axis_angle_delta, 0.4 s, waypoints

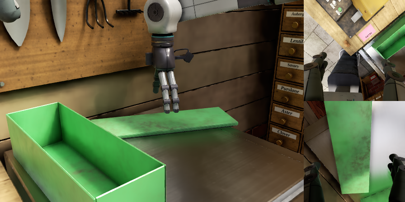R 416 -714 84, 0 1 -100, -34 94 1, 126, tips 0 -88 138, 12 87 139, -12 87 139. L 482 -91 348, 0 0 -100, 0 -100 0, 126, tips 0 75 145, 12 -74 147, -12 -74 147. Camera 338 58 348, 13 -94 -33, -99 -13 -2

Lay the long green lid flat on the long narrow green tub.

right position: 0.2 -0.6 -1.3; rotation: -0.63 -0.51 0.58 0.6; index: 0.0 0.1 0.0; middle: 0.0 0.1 0.0
left position: -0.1 0.1 0.0; rotation: -0.89 -0.41 -0.21 0.1
